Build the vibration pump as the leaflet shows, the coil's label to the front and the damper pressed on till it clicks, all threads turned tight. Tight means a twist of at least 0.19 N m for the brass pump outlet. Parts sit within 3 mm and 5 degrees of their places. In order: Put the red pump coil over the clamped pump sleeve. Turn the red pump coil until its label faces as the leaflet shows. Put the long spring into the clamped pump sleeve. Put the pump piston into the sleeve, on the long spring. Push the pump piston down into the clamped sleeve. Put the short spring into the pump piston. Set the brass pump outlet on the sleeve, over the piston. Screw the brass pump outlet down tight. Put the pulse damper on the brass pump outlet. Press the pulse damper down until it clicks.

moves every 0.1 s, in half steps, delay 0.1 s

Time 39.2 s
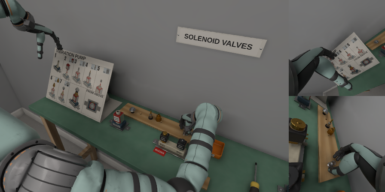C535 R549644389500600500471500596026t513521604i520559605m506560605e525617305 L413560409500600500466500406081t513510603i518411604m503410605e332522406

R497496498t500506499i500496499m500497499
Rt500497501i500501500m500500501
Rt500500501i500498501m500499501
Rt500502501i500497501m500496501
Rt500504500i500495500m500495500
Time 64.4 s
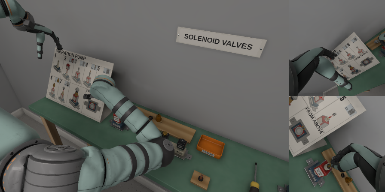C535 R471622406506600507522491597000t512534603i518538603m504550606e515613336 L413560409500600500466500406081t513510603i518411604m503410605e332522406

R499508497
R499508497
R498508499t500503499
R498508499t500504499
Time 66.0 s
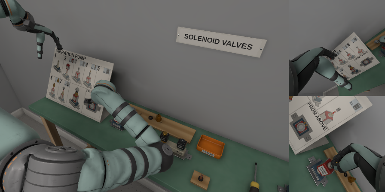C535 R471627406505600507522492597000t512532604i518537603m504551606e514616334 L413560409500600500466500406081t513510603i518411604m503410605e332522406

Rt500497500i501506501m500503499
Rt501489500i502519501m501510499
R499496497t501484501i501524502m501514500
R499482497m501510500
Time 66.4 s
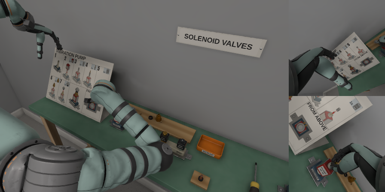C535 R471627406506600507523492597023t513522604i520554604m504561605e514616335 L413560409500600500466500406081t513510603i518411604m503410605e332522406

R501464498i500510501m501504500
R518462501498494499500
R542470503497484501500
R568490507496480502500t500499500e521508459
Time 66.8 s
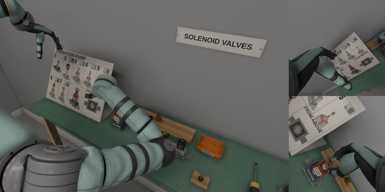C535 R475620406505600506518493598037t513515605i520564605m505565605e517611334 L413560409500600500466500406081t513510603i518411604m503410605e332522406

R589510510496478502500e518520448
R598522510496476502500e517520450
R600524511497476501500e512514459
R599524513497476501500
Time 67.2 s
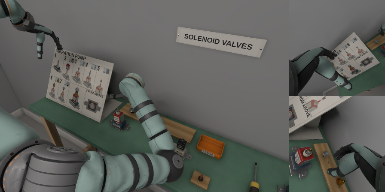C535 R496625409502600504500496600038t513514605i520564605m505565605e521615324 L413560409500600500466500406081t513510603i518411604m503410605e332522406

R597522512497476501500
R591522511497478501500
R582522510498480499500
R561522507498484499500
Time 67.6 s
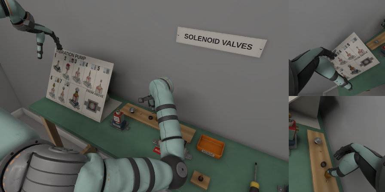C535 R516630412500600501483499599038t513514605i520564605m505565605e522614321 L413560409500600500466500406081t513510603i518411604m503410605e332522406

R535520504498488499500
R513512501499492497500
R503502499
R498498499
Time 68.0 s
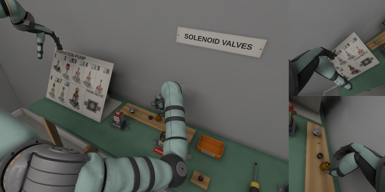C535 R521634412500600500477500597038t513514605i520564605m505565605e522614322 L413560409500600500466500406081t513510603i518411604m503410605e332522406

hold
hold
hold
R497508498
R494522499
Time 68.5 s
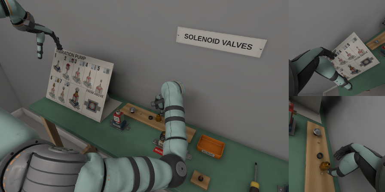C535 R521634413500600500477500597038t513514605i520564605m505565605e522614322 L413560409500600500466500406081t513510603i518411604m503410605e332522406

R494528499
R497528498
R498526499
R498522499
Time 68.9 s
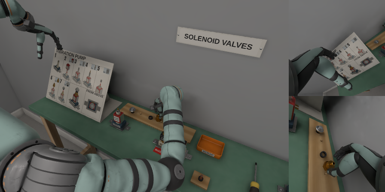C535 R521641413500600500477500597038t513514605i520564605m505565605e520618321 L413560409500600500466500406081t513510603i518411604m503410605e332522406

R498510499e491512504
R499500497
R499496497500500500500
hold
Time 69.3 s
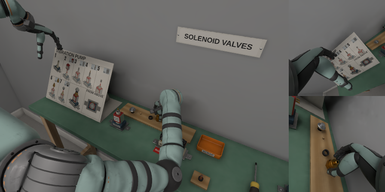C535 R521643413500600500477500597038t513514605i520564605m505565605e519620321 L413560409500600500466500406081t513510603i518411604m503410605e332522406

Rt500504500i500497500m500497500
Rt500506500i500495500m500495500
Ri500495500m500495500
Rt500505500i500495500m500495500
Rt500505500i500495500m500495500
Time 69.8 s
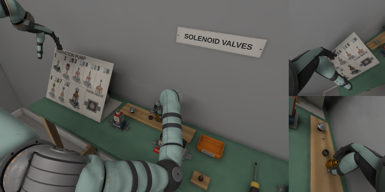C535 R521643413500600500477500597028t513519605i520559605m505560605e519620321 L413560409500600500466500406081t513510603i518411604m503410605e332522406

Rt500505500i500495500m500495500
Rt500505500i500495500m500495500
R498498499t500499500m500495500
Rt500506498i500498499m500498499
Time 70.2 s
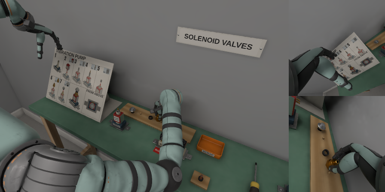C535 R521643413500600500477500597019t513523605i520555606m505555606e519620321 L413560409500600500466500406081t513510603i518411604m503410605e332522406

Rt501514496i499495498m500496497
Rt502521493i499493497m500493496
Rt502520493i499492497
R498494499m500491497
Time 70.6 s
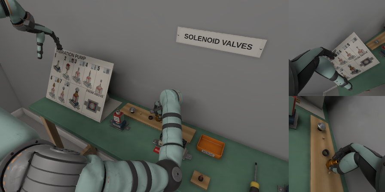C535 R521644413500600500477500597017t513525604i520554605m505554605e519620321 L413560409500600500466500406081t513510603i518411604m503410605e332522406

R498478499500498500500t501518494i499491497
R499464497500496500500
R495462497500486500500
R490468497500474500500t501516495i498492498m499492497
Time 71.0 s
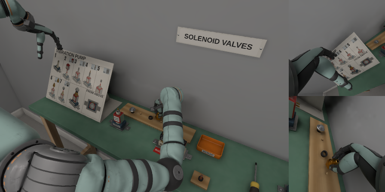C535 R521639413500600500474500597016t513525604i520554605m505555605e520617322 L413560409500600500466500406081t513510603i518411604m503410605e332522406

R477470496500468500500t501518494i498491497m499491496
R463472493500464500500
R456472493500462500500
R454476492500462500500
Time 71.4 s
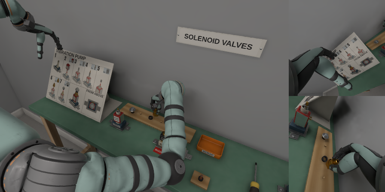C535 R515633412500600500451500587016t513525604i520554605m504554605e521613325 L413560409500600500466500406081t513510603i518411604m503410605e332522406

R454478492500462500500
R456478493500462500500
R456478493500462500500
R457478491499462502500
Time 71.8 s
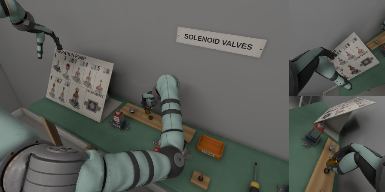C535 R505629410501600501428500569016t513525604i520554605m504554605e520611329 L413560409500600500466500406081t513510603i518411604m503410605e332522406

R457478491499464502500
R457478491500464500500e488490530
R454478492500462500500
R456478493500462500500
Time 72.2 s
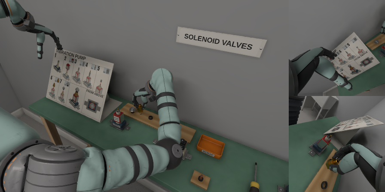C535 R497625409500600500413500549016t513525604i520554605m504554605e519609333 L413560409500600500466500406081t513510603i518411604m503410605e332522406

R456478493500462500500
R456478493500462500500
R457478491500462500500
R457478491498464499500
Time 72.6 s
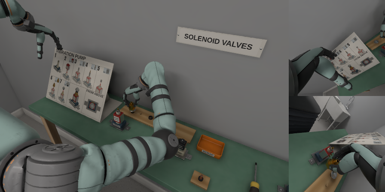C535 R487621408500600501402500522016t513525604i520554605m504554605e517605339 L413560409500600500466500406081t513510603i518411604m503410605e332522406

R457478491499464502500
R457480491499464502500
R458482492500464500500
R465486494500468500500
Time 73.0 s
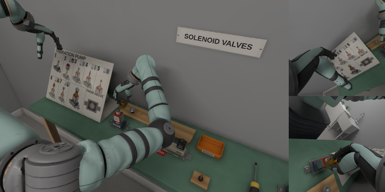C535 R476617406500600500400500491016t513525604i520554605m504554605e513599347 L413560409500600500466500406081t513510603i518411604m503410605e332522406

R478494494500476500500
R490500497500484500500
Rt500517494
R499498497
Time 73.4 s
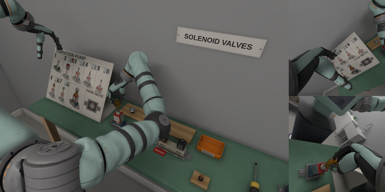C535 R472616406500600500403500475016t513525604i520554605m504554605e512597349 L413560409500600500466500406081t513510603i518411604m503410605e332522406

hold
hold
R500500496
R500504496
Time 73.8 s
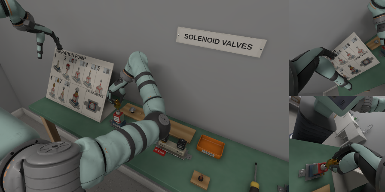C535 R472617406500600500403500475016t513525604i520554605m504554605e512597349 L413560409500600500466500406081t513510603i518411604m503410605e332522406

R502506497
R502508497
R499508497
R499506497
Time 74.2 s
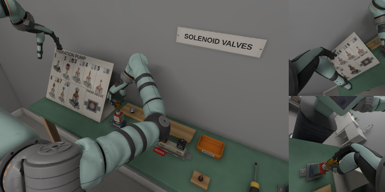C535 R473619405500600500403500475016t513525604i520554605m504554605e512599348 L413560409500600500466500406081t513510603i518411604m503410605e332522406

R499506497
R499506497e492514502
R499508497e492514502
R499508497
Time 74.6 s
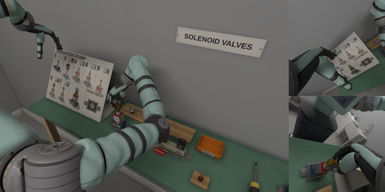C535 R473621405500600500403500475016t513525604i520554605m504554605e511601348 L413560409500600500466500406081t513510603i518411604m503410605e332522406

R499506497
R499506497
R499508497
R499508497
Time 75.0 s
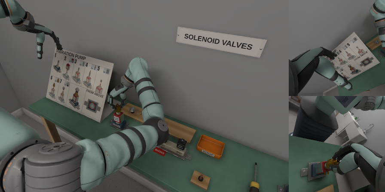C535 R473623405500600500403500475016t513525604i520554605m504554605e510603348 L413560409500600500466500406081t513510603i518411604m503410605e332522406

R499508497
R499506497
R501504498
hold
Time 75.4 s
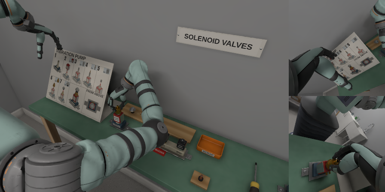C535 R473626405500600500403500475016t513525604i520553605m504554605e510604348 L413560409500600500466500406081t513510603i518411604m503410605e332522406

hold
hold
R499500497500542500500
R499500497500586500500t501520493i498490497m501490496
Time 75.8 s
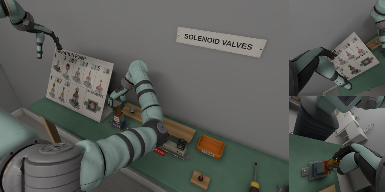C535 R473626405500600500402500479016t513525604i520553605m504554605e511606345 L413560409500600500466500406081t513510603i518411604m503410605e332522406

R499498497500602500500e518554444
R501498498500604500500
R501498498502604501500e513536450
R501498498502604501500
